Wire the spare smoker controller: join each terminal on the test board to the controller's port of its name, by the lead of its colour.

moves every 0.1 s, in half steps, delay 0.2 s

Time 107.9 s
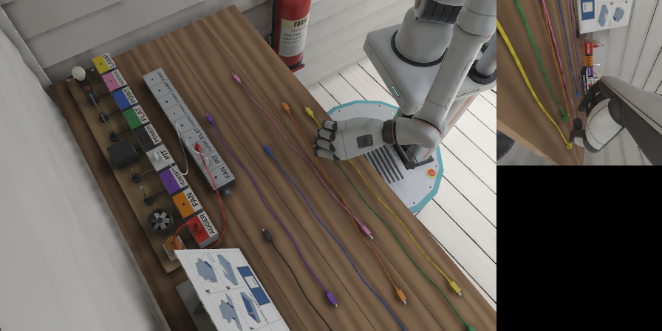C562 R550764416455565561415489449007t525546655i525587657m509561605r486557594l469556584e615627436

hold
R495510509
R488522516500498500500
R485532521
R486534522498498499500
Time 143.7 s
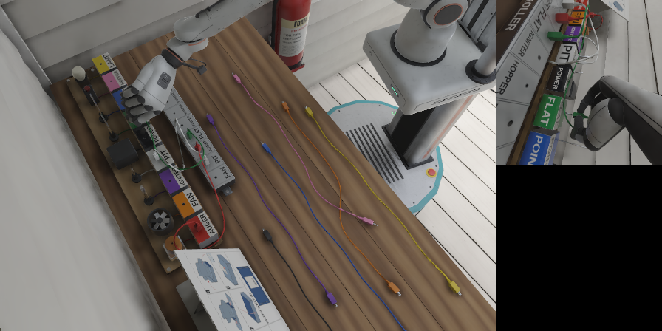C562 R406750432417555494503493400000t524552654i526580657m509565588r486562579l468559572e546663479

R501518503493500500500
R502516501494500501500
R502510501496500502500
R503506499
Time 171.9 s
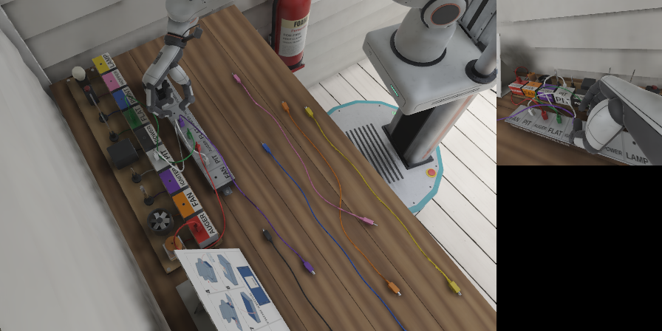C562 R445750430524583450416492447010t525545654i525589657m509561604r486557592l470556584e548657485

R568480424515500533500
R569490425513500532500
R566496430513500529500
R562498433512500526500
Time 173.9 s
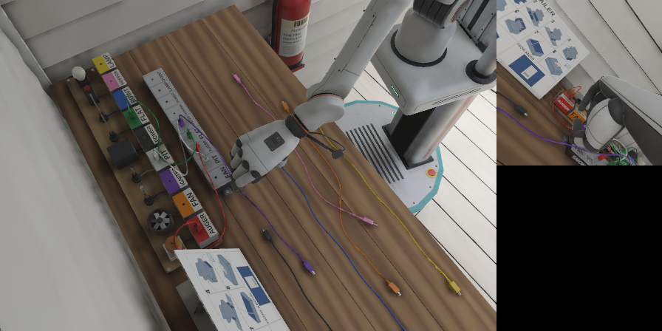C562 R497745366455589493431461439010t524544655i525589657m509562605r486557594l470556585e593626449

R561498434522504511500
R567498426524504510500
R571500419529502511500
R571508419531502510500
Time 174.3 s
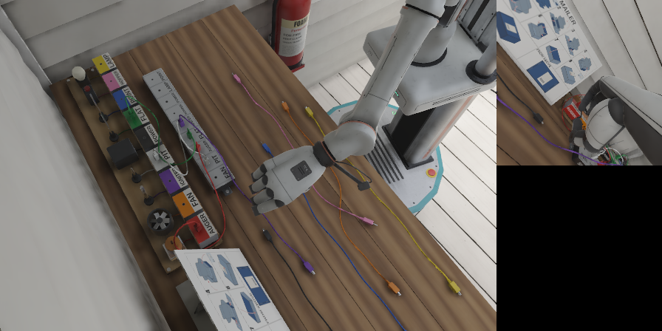C562 R508744353450586507432465436010t524544655i525589657m509562605r486557594l470556585e600630438

R572518420534502509500
R567534426534500509500
R560546433533498511500
R548554449528498508500
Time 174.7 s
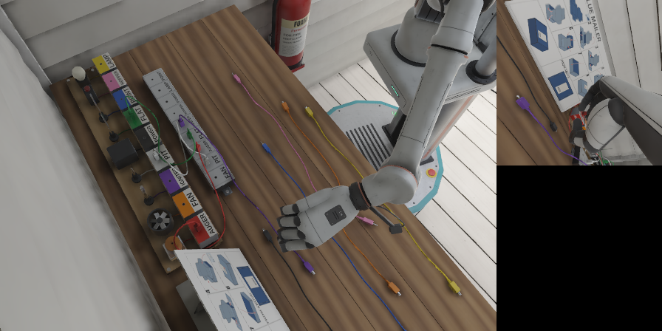C562 R525748333443576531433479429010t524544655i525589657m509562605r486557594l470556585e606643421

R537556462522498506500
R523548474515498507500
R518538483507498504500
R511524490502498501500
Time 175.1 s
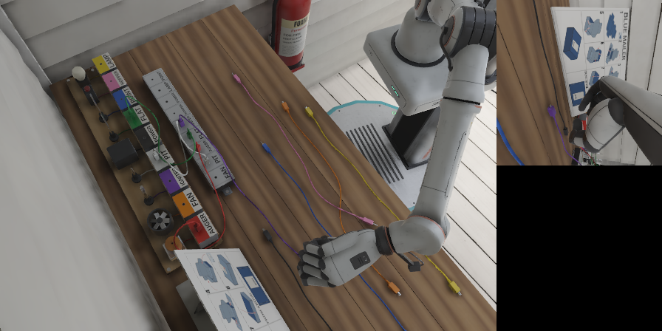C562 R533760324439566544434489426010t524544655i525589657m509562605r486557594l470556585e610661409

R505512496
R503504499
hold
R501496503500500500500
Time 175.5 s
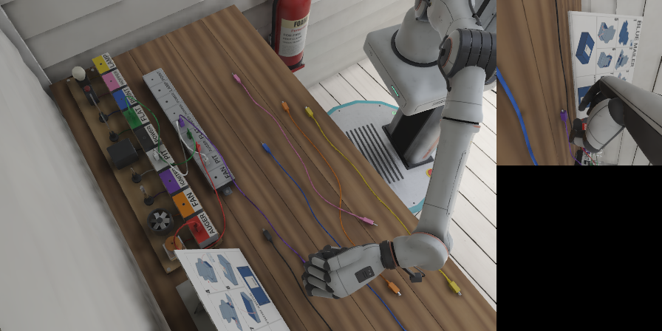C562 R534764323439565545434489425010t524544655i525589657m509562605r486557594l470556585e610665407

R501496503
R501498503
R498508503
R493518507
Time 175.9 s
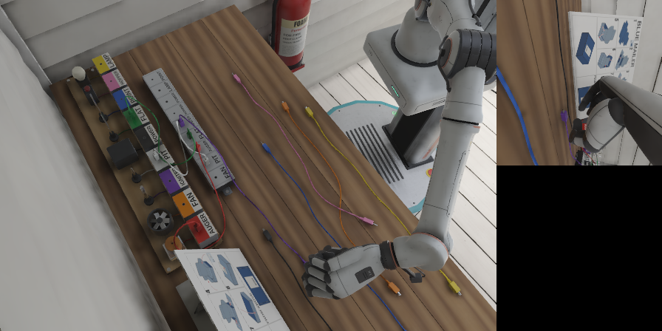C562 R534764323439565545434489425010t524544655i525589657m509562605r486557594l470556585e610665407

R491530511500498500500
R491536511
R492534509
R496524507497498501500
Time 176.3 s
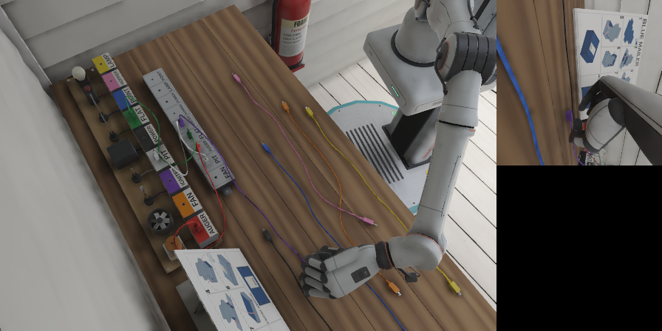C562 R532770324438565544435490425010t524544655i525589657m509562605r486557594l470556585e609668406

R500514504
R501508503
R501506503500500500500
hold
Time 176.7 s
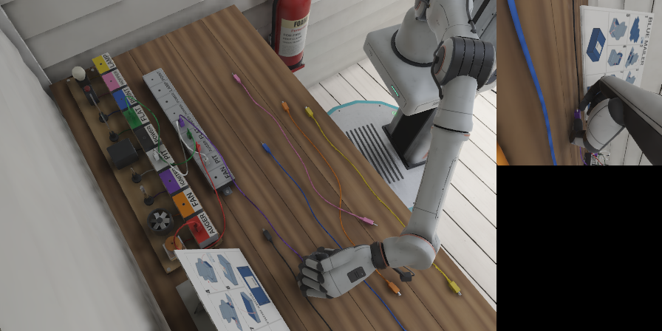C562 R532774324438565543436489424010t523545654i525589657m509562605r486557594l470556585e609670405

R500504504t503500501
Rt504499501
Rt503500501i500498500
Rt502504501i500495500
hold
Ri501495500
Rt503502501i501495500
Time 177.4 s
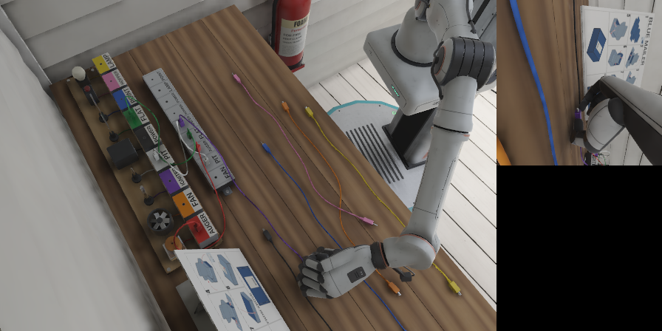C562 R532774324438565543436489424007t522547654i525587657m509562605r486557594l470556585e609670405

Rt503502501i501495500
Rt502503500i500494500
Rt502499500i500499499
Rt502501499i500498498m500500499r500500498l501500499
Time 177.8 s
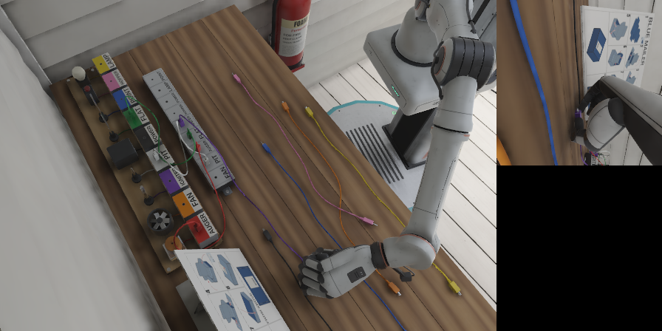C562 R532774324438565543436489424002t522549655i526582657m509562605r486557594l470556585e609670405

Rt503503498i501497497m500500495r500500496l501500496
Rr500500496
R501498503i500497499m500500495r500500496l501501496
R501490503m500500496r500500496l501501496
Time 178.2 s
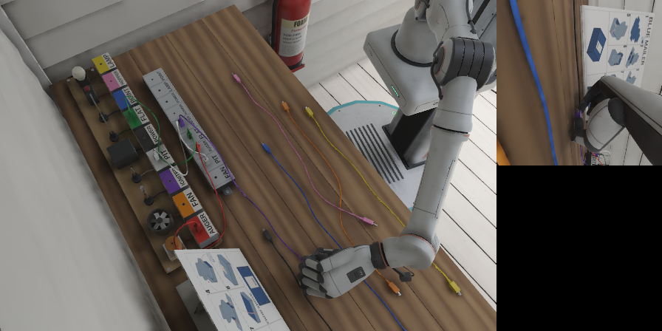C562 R532774324438565543436489424001t522549654i526581656m509562601r486557590l470556582e609670405

R501478503m500500496r500500496
R501466503t501502500i500499500m500500496r499501496l500500497
R501468503l500501498
R502478501m500500499r499502499l500501499
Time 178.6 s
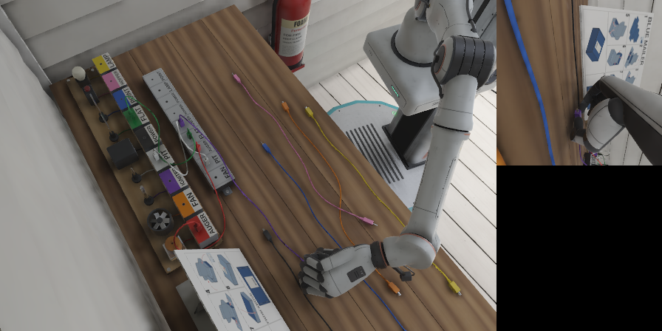C562 R532771324438565543436489424002t524549654i526581656m509562597r486557586l470557578e609667406

R501490503t500502499m500500501l500500501
Rr500501501
hold
hold
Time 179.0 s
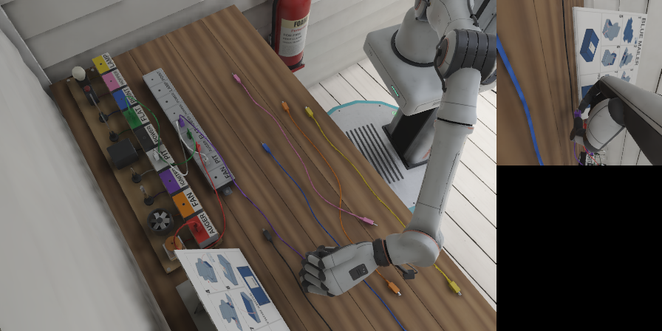C562 R532768324438565543436489424002t524549654i526581656m509562595r486559585l469558577e609666407

hold
hold
hold
R500496504
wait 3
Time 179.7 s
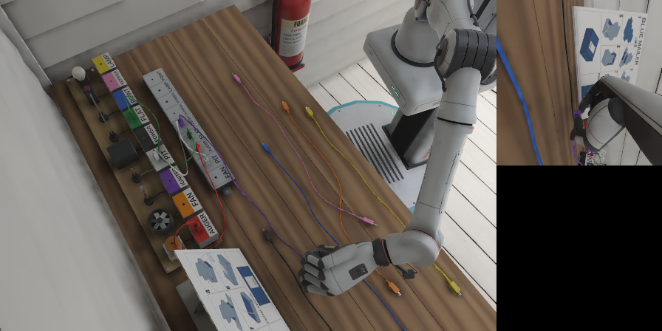C562 R531768325438565543436489424002t524549654i526581656m509562596r486559585l469557577e609665407

R501486503497502501500t500504499i501497499m500500501r500500501l501500501
R497472505493504500500t500507497i501493497l501500500
R490454508483506501500t501511495i502490495m500501498r500501498l501500498
R483446513474510500500t501512495i502489495m500501496r500501496l500501497
R478442517468512499500t502512495m500500496l500501497
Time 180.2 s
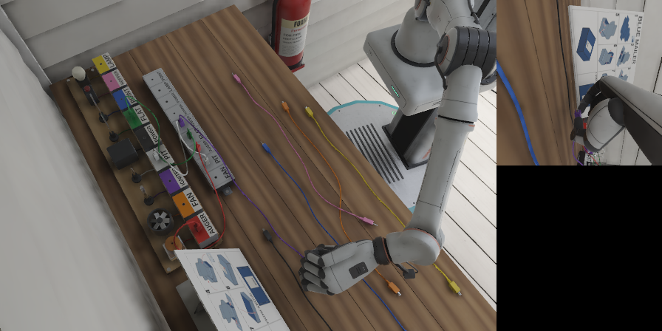C562 R531764325438567542434485426000t523549654i526580656m509562596r486559586l470557578e609661409

R474444519465514500500m500501496r499501496l500501497
R465454523465514500500m500501497
R458462526465514500500t502515493i502487493r499502498l500501498
R451472531467514501500i502488494m500500498r500502498
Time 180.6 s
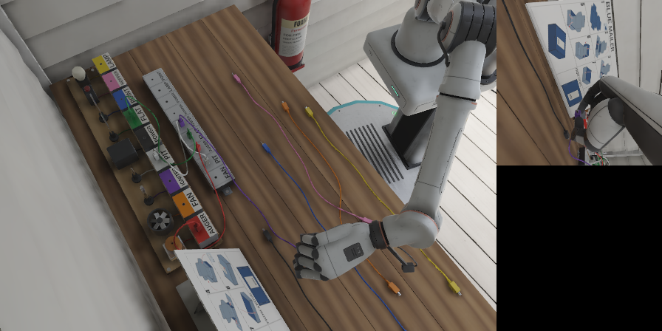C562 R524752328442577527427466440000t523550654i526579656m509564590r486560581l469559573e607650416

R445480532466512502500t503514494
R441486534464512501500t503512495i502490495
R441490534465512500500t503513494i502488494
R440492536466512498500t503512495i502489495
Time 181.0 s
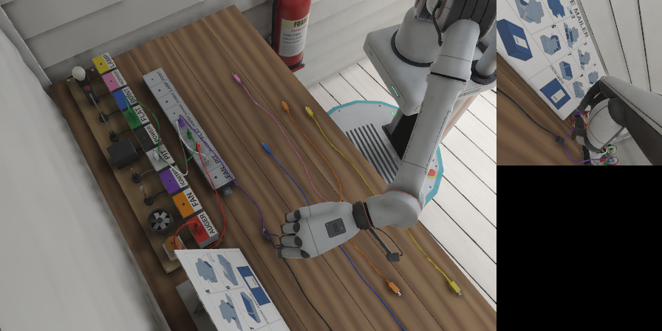C562 R514748333443581513423454456000t522550654i526580656m509564589r486562579l469559572e602645421

R438498537464512497500
R435498537464512497500t503512494
R431498540464512497500
R430498541465512495500
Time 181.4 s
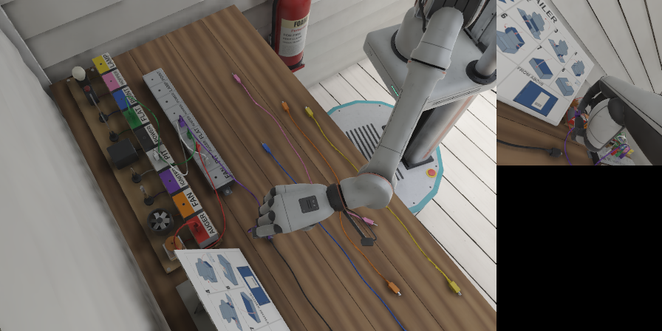C562 R500747340446584495419446477000t522550654i527579657m509564588r486562579l469559572e595643426

R429498543465512492500t503513494i501489494
R428498545467512489500
R425498550468512487500t503516492i502486492
R425496553466512486500t504519491i503484491
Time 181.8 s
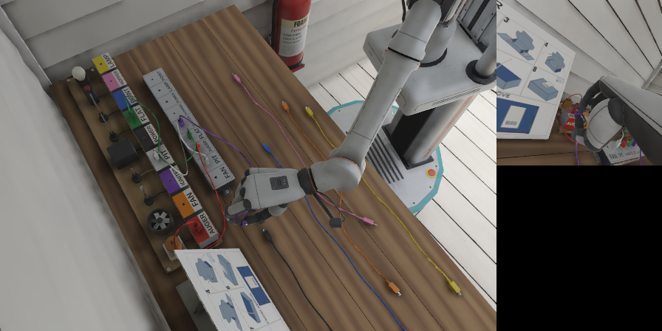C562 R483747349450583476414449501000t522550654i526579656m509564588r486562579l469559572e587643431

R429496555467512485500t504521489i503481489
R432496557471514482500t505523487i504479487
R433496560472514481500t505525486i503477486
R436494559473514479500
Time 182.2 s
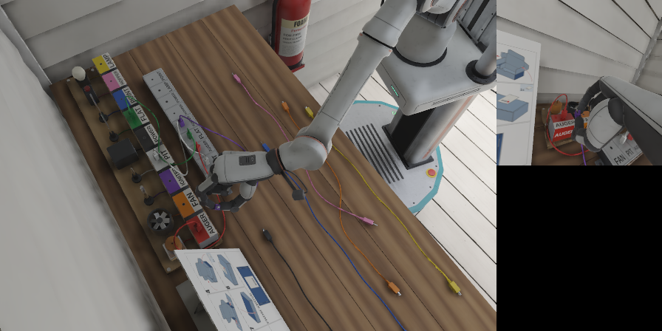C562 R467747359457581460410463521000t522551654i528579657m509564588r486562579l469559572e579642438

R437494560476516478500i505477485
R441496562476518478500
R443498562477518476500
R447502556480516479500
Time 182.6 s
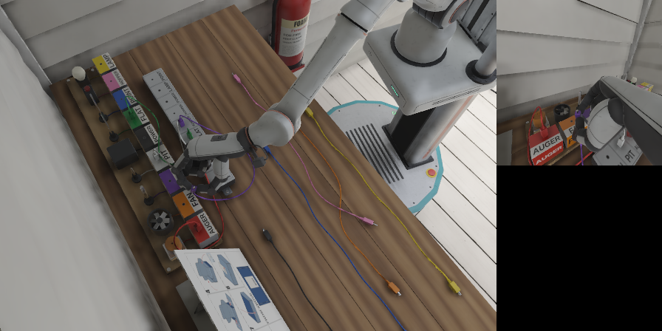C562 R454747370465579450408481535000t521551654i526580657m509564588r486562579l469559572e572642446

R450504551484514483500
R463512541490508489500t507527486i505475484
R475516529496504495500
R490518517t506523488i504478486l500500499
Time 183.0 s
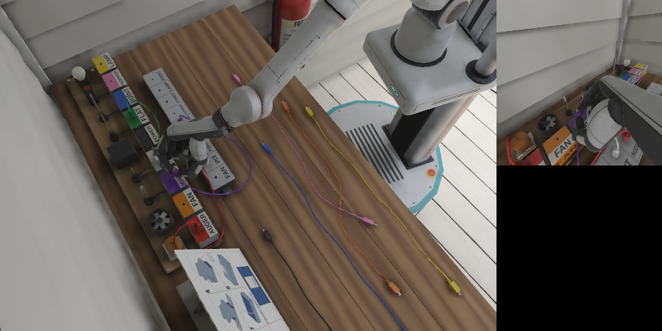C562 R442748382471576441411502546000t521551654i526580657m509564588r486562579l469559572e566645451

R497510505t506519491i504481489m500501499r500501498l500501499
R502504501r500500499
Rt506522489i505479487l501500500
Rt506525486i505476485m500500501
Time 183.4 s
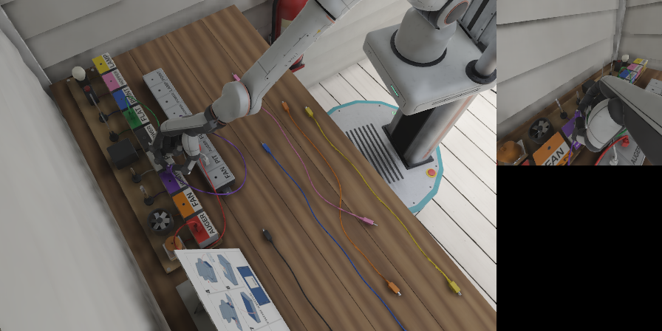C562 R441751384471576442412503547000t522550655i526580657m509564588r486562578l468560571e564647451

Rt506527485i506474483r499500501
Rt506524487i505478486r499500500
Rt505520490i504481489m500500498r499501498l500501499
R501502498t504515493i503485492
